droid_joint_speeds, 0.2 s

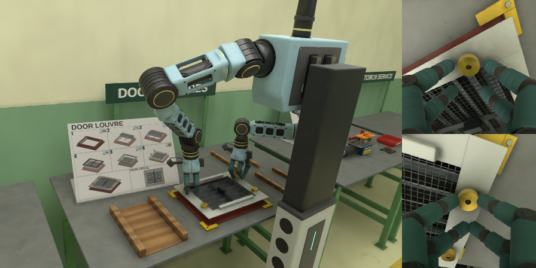R joints -16 -7 -46 95 -13 -93 119, 211 30 60, -8 -2 -100, 26 -96 0, 18, tips 18 -18 130, 19 16 130, -19 6 127, -19 -6 127. L joints 42 71 -104 118 44 -48 -147, 228 273 60, -5 -8 -100, 86 -52 0, 32, tips 19 24 131, 19 -24 131, -19 -22 131, -19 21 130. Torso joints 893. Base. Camera -606 924 685, 73 -59 -35, -60 -79 9

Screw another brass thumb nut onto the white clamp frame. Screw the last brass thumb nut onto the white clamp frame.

[0.01, 0.02, -0.01, 0.02, 0.12, 0.09, 1.79, 0.98, 0.000, -0.017, 0.011, 0.000, 0.019, 0.013, 0.000, 0.007, 0.003, 0.000, -0.007, 0.003, 0.00, 0.00, 0.00, 0.00, 0.00, 0.00, 0.00, 0.71, 0.000, 0.000, 0.000, 0.000, 0.000, 0.000, 0.000, -0.005, 0.000, 0.000, 0.009, 0.000, -0.001, 0.000, 0.000, 0.00]
